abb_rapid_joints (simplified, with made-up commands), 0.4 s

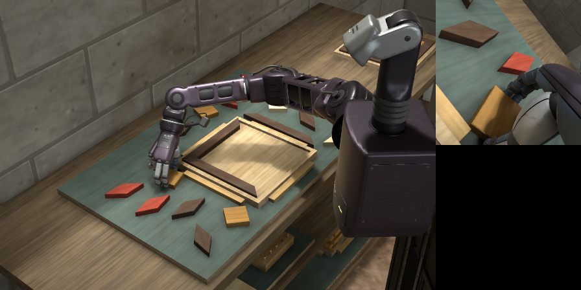R joints 42 63 -46 72 107 -68 -72, 478 -356 856, 0 0 -100, 42 91 0, 52, tips 13 7 105, 20 71 106, 5 71 105, -8 33 53, -18 33 48. Torso joints 669. Base. Camera 373 954 1924, -1 -80 -60, -100 2 -1
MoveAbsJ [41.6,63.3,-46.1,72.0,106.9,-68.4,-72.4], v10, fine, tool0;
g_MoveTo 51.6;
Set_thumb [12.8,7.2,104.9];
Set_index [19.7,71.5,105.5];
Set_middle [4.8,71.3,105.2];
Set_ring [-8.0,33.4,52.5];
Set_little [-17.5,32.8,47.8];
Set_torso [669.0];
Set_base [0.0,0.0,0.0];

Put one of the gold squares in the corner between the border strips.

MoveAbsJ [43.2,66.6,-44.8,77.1,107.0,-69.6,-66.4], v100, fine, tool0;
g_MoveTo 36.9;
Set_thumb [13.6,19.0,103.8];
Set_index [19.7,65.5,105.5];
Set_middle [4.8,64.4,104.2];
Set_ring [-7.9,33.4,49.3];
Set_little [-17.0,32.9,44.6];
